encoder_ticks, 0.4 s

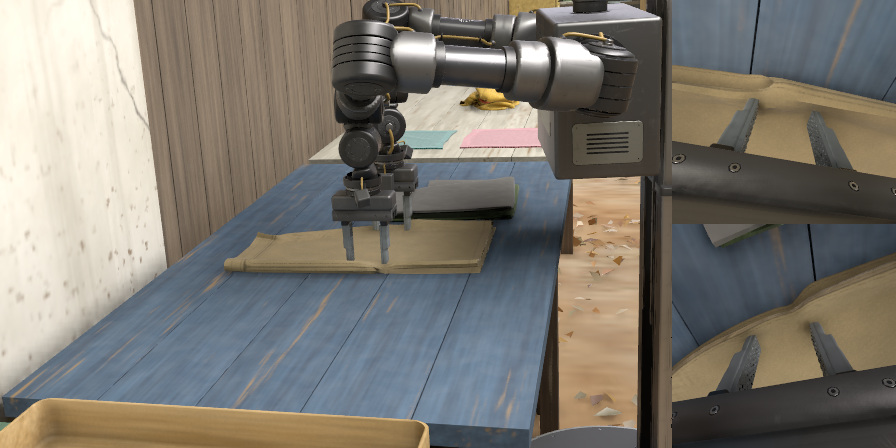R joints 101 8 -114 112 -66 2 111, 438 -69 27, 0 0 -100, -99 15 0, 55. L joints 102 18 -117 111 -64 3 82, 471 140 27, 0 0 -100, 99 -15 0, 54. Torso joints 641. Base. Camera 296 1840 580, 13 -95 -27, -99 -11 -7
3198,2136,756,3317,1301,2074,3307,55,3214,2251,714,3309,1319,2083,2985,54,641,0,0,2048

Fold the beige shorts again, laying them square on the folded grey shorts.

3186,2134,748,3310,1306,2062,3302,55,3199,2249,709,3303,1323,2070,2980,54,641,0,0,2048
